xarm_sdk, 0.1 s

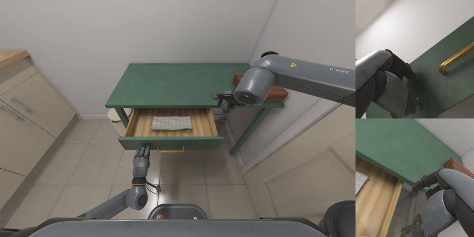R 497 -200 909, 0 1 -100, 98 -18 0, 61, tips 17 -6 124, 28 99 125, 6 44 75, -13 40 67. L 419 160 705, 96 -2 -28, -28 -2 -96, 6, tips 17 -29 123, 25 -60 124, 6 -44 75, -13 -40 67. Base. Head 0 49. Camera 126 0 1286, 66 0 -75, 0 -100 0
right.set_servo_cartesian([497.2, -200.4, 909.0, -179.7, -0.3, 79.7])
right.set_gripper_position(541)
right.move_thumb(16.5, -6.5, 123.8)
right.move_index(28.3, 98.8, 125.0)
right.move_middle(5.6, 43.6, 74.7)
right.move_ring(-13.1, 40.3, 66.6)
left.set_servo_cartesian([419.4, 159.7, 705.3, -106.3, -1.1, -90.6])
left.set_gripper_position(53)
left.move_thumb(16.7, -29.5, 123.2)
left.move_index(24.7, -60.0, 124.1)
left.move_middle(5.6, -44.0, 74.7)
left.move_ring(-13.1, -40.2, 67.0)
base.move(0.0, 0.0, 0.0)
head.move(0.0, 48.7)

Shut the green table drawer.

right.set_servo_cartesian([499.0, -200.6, 907.9, -179.6, -0.3, 79.7])
right.set_gripper_position(540)
right.move_thumb(16.7, -6.4, 123.8)
right.move_index(28.0, 98.8, 125.1)
right.move_middle(5.6, 43.5, 74.7)
right.move_ring(-13.3, 40.3, 66.7)
left.set_servo_cartesian([449.9, 159.7, 704.1, -106.8, -1.1, -90.5])
left.set_gripper_position(100)
left.move_thumb(16.6, -29.4, 123.1)
left.move_index(25.7, -70.5, 126.6)
left.move_middle(5.6, -44.0, 74.9)
left.move_ring(-13.2, -40.6, 66.3)
head.move(-0.1, 48.7)
